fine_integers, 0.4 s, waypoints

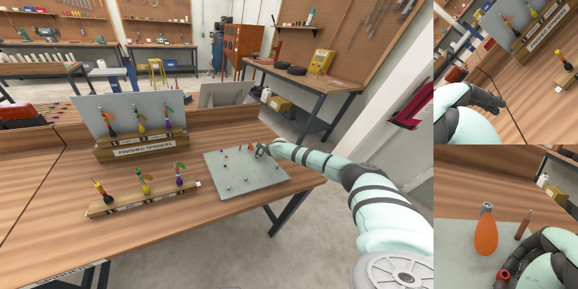R 629 -470 -2, 27 32 -91, 77 -64 0, 5, tips 15 26 90, 15 49 92, 5 37 59. L 308 400 318, 0 0 -100, -100 0 0, 81, tips 13 10 103, 18 -89 104, 3 -90 105. Base. Head -20 32. Camera 152 -31 551, 72 -29 -63, -34 -94 5
62875,-46971,-237,-26273,-12241,-5769,466,1467,2565,9005,1517,4930,9151,512,3652,5928,30760,40040,31816,22190,-22214,-12,8060,1268,1032,10331,1783,-8902,10427,345,-8951,10525,0,0,0,-3521,5507

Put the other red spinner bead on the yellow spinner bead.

62873,-46958,-62,-26271,-12240,-5769,87,1471,2795,8937,1505,4710,9070,510,3652,5697,30745,40068,31809,22195,-22218,0,8060,1268,1032,10331,1783,-8902,10427,345,-8951,10525,-6,0,1,-3519,5507
